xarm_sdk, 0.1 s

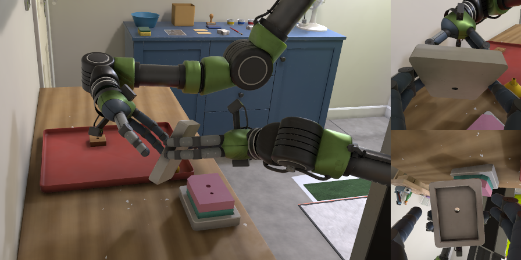R 523 -66 129, -59 61 -53, -47 -80 -38, 108, tips 0 -63 145, 12 62 146, -12 62 146. L 475 -42 139, 88 -42 -21, -47 -79 -38, 92, tips 0 55 145, 12 -54 147, -12 -54 146. Base. Camera 649 675 532, -24 -87 -43, -97 24 6
right.set_servo_cartesian([523.3, -65.8, 128.8, -144.5, 49.1, -2.3])
right.set_gripper_position(726)
right.move_thumb(0.0, -63.0, 145.3)
right.move_index(11.5, 61.9, 146.2)
right.move_middle(-11.5, 61.7, 146.3)
left.set_servo_cartesian([474.6, -42.4, 139.2, -119.1, -64.0, -89.1])
left.set_gripper_position(620)
left.move_thumb(0.0, 55.0, 145.2)
left.move_index(11.5, -54.1, 146.5)
left.move_middle(-11.5, -54.0, 146.4)
base.move(0.0, 0.0, 0.0)

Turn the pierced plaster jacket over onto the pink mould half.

right.set_servo_cartesian([523.6, -70.1, 129.9, -144.7, 47.7, -2.5])
right.move_thumb(0.0, -62.8, 145.4)
right.move_index(11.5, 62.0, 146.1)
right.move_middle(-11.5, 61.8, 146.2)
left.set_servo_cartesian([473.1, -41.5, 139.9, -113.0, -62.4, -95.8])
left.set_gripper_position(519)
left.move_thumb(0.0, 29.7, 144.3)
left.move_index(11.5, -33.1, 146.5)
left.move_middle(-11.5, -34.1, 146.4)
base.move(0.0, -0.1, 0.0)
